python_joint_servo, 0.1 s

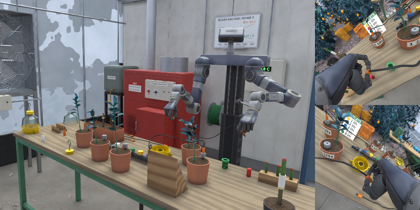R joints 6 20 -7 102 8 -84 5, 523 -165 214, 1 13 -99, 100 1 1, 2, tips 18 35 106, 18 58 108, 6 46 62, -10 43 55, -23 43 51. L joints 74 64 -90 95 52 -57 22, 524 331 214, 0 -3 -100, -100 3 0, 0, tips 16 -35 105, 27 -56 108, 6 -46 62, -10 -44 55, -22 -42 50. Torso joints 761. Base. Camera 1935 826 624, -77 -61 -18, -63 78 3
right.servo_j([0.101, 0.344, -0.124, 1.782, 0.135, -1.463, 0.093])
right.gripper.move(0.002)
right.move_thumb(0.018, 0.035, 0.106)
right.move_index(0.018, 0.058, 0.108)
right.move_middle(0.006, 0.046, 0.062)
right.move_ring(-0.010, 0.043, 0.055)
right.move_little(-0.023, 0.043, 0.051)
left.servo_j([1.299, 1.113, -1.565, 1.662, 0.915, -0.993, 0.389])
left.gripper.move(0.000)
left.move_thumb(0.016, -0.035, 0.105)
left.move_index(0.027, -0.056, 0.108)
left.move_middle(0.006, -0.046, 0.062)
left.move_ring(-0.010, -0.044, 0.055)
left.move_little(-0.022, -0.042, 0.050)
torso.move(0.761)
base.move(0.000, 0.000, 0.000)

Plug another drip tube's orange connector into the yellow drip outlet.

right.servo_j([0.156, 0.427, -0.056, 1.769, 0.285, -1.550, 0.063])
right.gripper.move(0.000)
right.move_thumb(0.019, 0.045, 0.101)
right.move_index(0.020, 0.047, 0.101)
right.move_middle(0.006, 0.046, 0.061)
right.move_ring(-0.010, 0.043, 0.054)
right.move_little(-0.022, 0.042, 0.051)
left.servo_j([1.237, 1.125, -1.484, 1.682, 1.015, -1.043, 0.446])
left.move_thumb(0.019, -0.046, 0.100)
left.move_index(0.021, -0.046, 0.101)
left.move_ring(-0.010, -0.044, 0.056)
left.move_little(-0.022, -0.042, 0.051)
